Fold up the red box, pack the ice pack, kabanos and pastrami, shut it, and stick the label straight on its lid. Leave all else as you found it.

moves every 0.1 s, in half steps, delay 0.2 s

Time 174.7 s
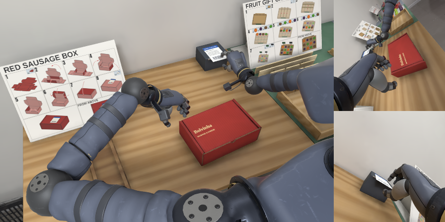C548 R555687495472558577480419554017t515524625i515569625m506543574r490540566l479539560e628636403 L501667393507600505421509440049t515485624i521421625m504421625r488420622l473418609e435629311

R494502521
R496500512
hold
R500498500
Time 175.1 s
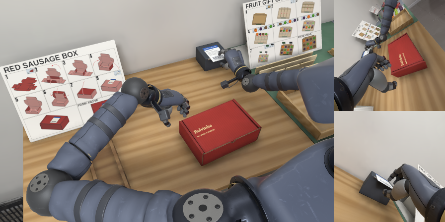C548 R554688500472557577481418554017t515524625i515569625m506543574r490540566l479539560e622639403 L501667393507600505421509440049t515485624i521421625m504421625r488420622l473418609e435629311

Rt500505500i500496500
Ri500495500
Rt500505500i500495500
Rt500505500i500495500
Rt500504500i501495500
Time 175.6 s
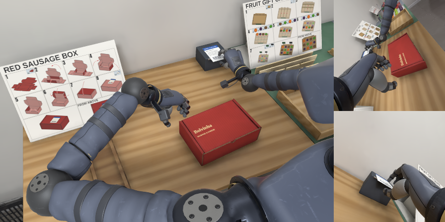C548 R554688500472557577481418554011t515529625i515566625m506543574r490540566l479539560e621639403 L501667393507600505421509440049t515485624i521421625m504421625r488420622l473418609e435629311

Rt500505500i501495500
Rt500505500i501495500
Rt500505500i500495500
Rt500505500i500495500
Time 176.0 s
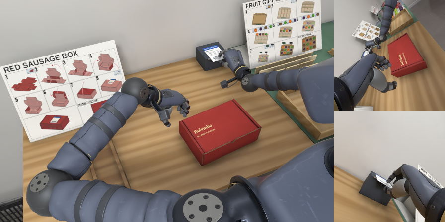C548 R554688500472557577481418554003t515534625i516560626m506543574r490540566l479539560e621639403 L501667393507600505421509440049t515485624i521421625m504421625r488420622l473418609e435629311

Rt499505500i500494500
Rt500505500i501494500
Rt500503499i501496499
Rt501507497i501493497m500500499r500500498l500500499
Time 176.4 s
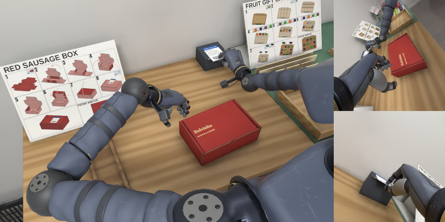C548 R554688500472557577481418554000t515539625i516555626m506543574r490540566l479539560e621639403 L501667393507600505421509440049t515485624i521421625m504421625r488420622l473418609e435629311

Rt501511495i502489495m500500497r500500497l500500497
Rt501511496i502488495r500500497l501500497
R500498500m500500497r500500497
R500484500m500500497r500500497l501501497
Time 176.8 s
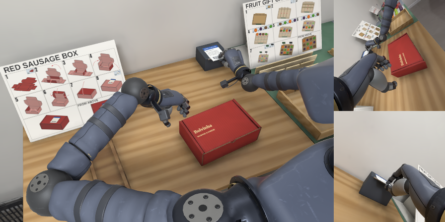C548 R554688500472557577481418554000t516541624i517554626m506543572r490540564l479539558e621639403 L501667393507600505421509440049t515485624i521421625m504421625r488420622l473418609e435629311

R500466500t501509497m500500497
R500450497m500500497r500500497l500500498e520464510
R502438494m500500497r500501497l500500498
R505432491
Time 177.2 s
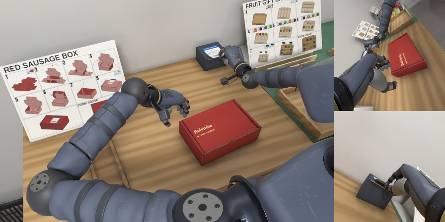C548 R553681500472557577481418554000t516542624i517552625m506543568r490540560l479540554e624634404 L501667393507600505421509440049t515485624i521421625m504421625r488420622l473418609e435629311

R506432487m500500497r500501498l500501498
R510438475
R517450460500498500500
R525464443500496500500m500501498r500501499l500501499e561466490
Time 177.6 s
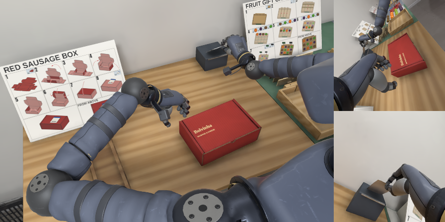C548 R554668498472557577481418554000t516542624i517552625m506544565r490541558l479540552e630627405 L501667393507600505421509440049t515485624i521421625m504421625r488420622l473418609e435629311

R530478427500496500500e561472487
R534490415500496500500
R536496409500496500500r499501499
R539498406500496500500
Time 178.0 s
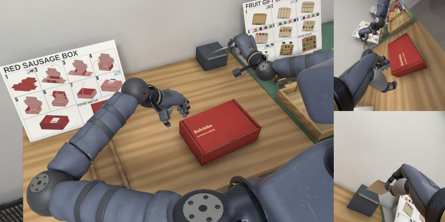C548 R561661481470557576479418554000t516542624i517552625m506545563r490542557l478541551e647620402 L501667393507600505421509440049t515485624i521421625m504421625r488420622l473418609e435630311

R539500406500494500500e563496468
R539500406500494500500e559492467
R537500404500496500500
R536500406500496500500
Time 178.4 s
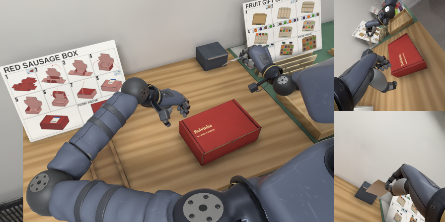C548 R569661460468557575477418553000t516542624i517552625m506545563r490542556l478542551e661618395 L501667393507600505421509440049t515485624i521421625m504421625r488420622l473418609e435629311

R535500408500494500500
R528502410
R517502414500496500500
R499504420e507506495
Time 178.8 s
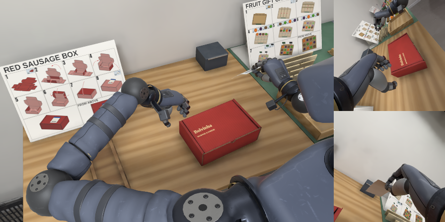C548 R576660442466557574476418552000t516542624i517552625m506545563r490542556l478542551e670619388 L501667393507600505421509440049t515485624i521421625m504421625r488420622l473418609e435629311

R483506428500498500500
R465508434500498500500
R451510439
R442510444
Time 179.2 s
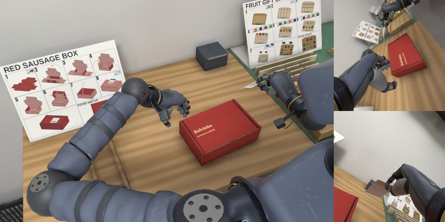C548 R574661424464557574475418551000t516542624i517552625m506545563r490542556l478542551e672621386 L501667393507600505421509440049t515485624i521421625m504421625r488420622l473418609e435630311

R435510446e412540548
R432510447e413554536
R434510448e421568519
R438510449e426578503
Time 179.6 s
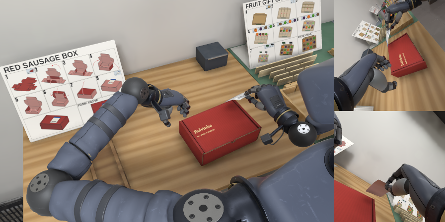C548 R561663412464557574475418552000t516542624i517552625m506545563r490542556l478542551e657629395 L501667393507600505421509440049t515485624i521421625m504421625r488420622l473418609e435629311

R445508454e437576493
R465506470e463554489
R484502488e487528490
R495500496
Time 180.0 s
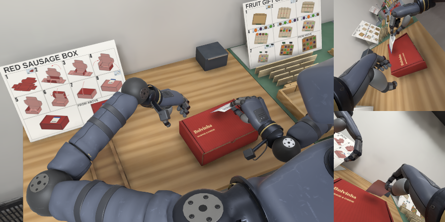C548 R548665401464558574475418552000t516542624i517552625m506545563r490542556l478542551e639648396 L501667393507600505421509440049t515485624i521421625m504421625r488420622l473418609e435629311

hold
hold
hold
R501514496495508509500e498532483
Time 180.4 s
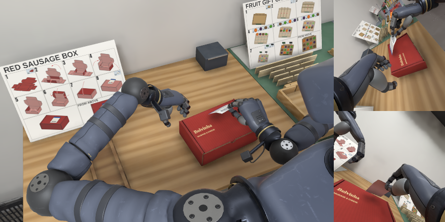C548 R547665401464557574475418552000t516542624i517552625m506545563r490542556l478542551e639649396 L501667393507600505421509440049t515485624i521421625m504421625r488420622l473418609e435629311

R502528494492514517500e495558468
R505536491494510511500e501556463
R507538488499504504500e514548463 L506500502
R508538483e518542461 L536506516499500502500
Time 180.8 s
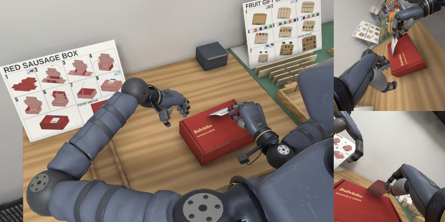C548 R547669400465558574484419556000t516542624i517552625m506545563r490542556l478542551e638656392 L501667393507600505421509440049t515485624i521421625m504421625r488420622l473418609e435629311

R509538482t502508497i501491496e518536464 L568512530498500503500
R510534485e513524474 L583514540498502506500
R510530487 L585514541498502506500
R505526491 L583512540498500503500
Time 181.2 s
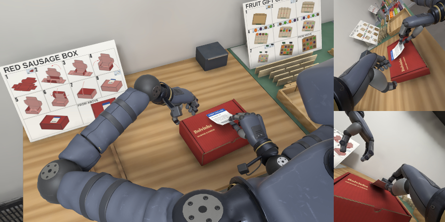C548 R549677396465557574485418556000t516542624i517552625m506545563r490542556l478542551e641665384 L511669397506600504420507440049t515485624i521421625m504421625r488420622l473418609e438631319

R502522494 L581514536498500503500
R501512496 L581514536499500504500
L578516536499500504500
R500500500498500499500 L563522529498500503500
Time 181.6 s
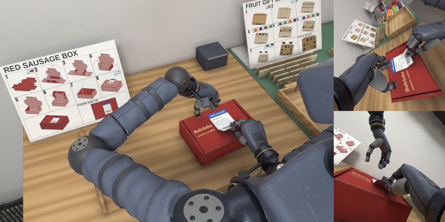C548 R550683395465557574485418556000t516542624i517552625m506545563r490542556l478542551e643668381 L529672406502600501420502440049t515485624i521421625m504421625r488420622l473418609e449633336

R500500500 L544528519
L524532509
L509532502
L501524498
